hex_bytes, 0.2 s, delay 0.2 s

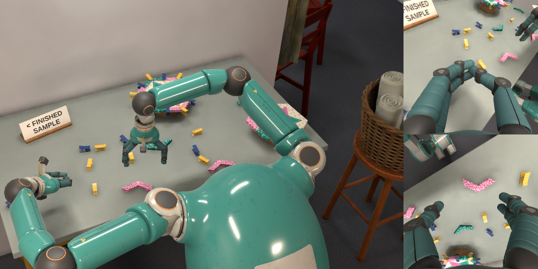R -122 1260 1267, -1 100 0, -100 -1 -6, 102, tips 0 -60 145, 12 59 147, -12 59 147. L -366 1265 1179, 31 57 76, 95 -13 -29, 0, tips 0 4 144, 12 -2 146, -12 -2 146. Base. Camera 2182, 3 67 74, 100 -5 0

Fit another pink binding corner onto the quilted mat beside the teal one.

7FF7FE804800800800308800800800800800800800800800800800800800800800FFF8008008008008008008008008007E9842804
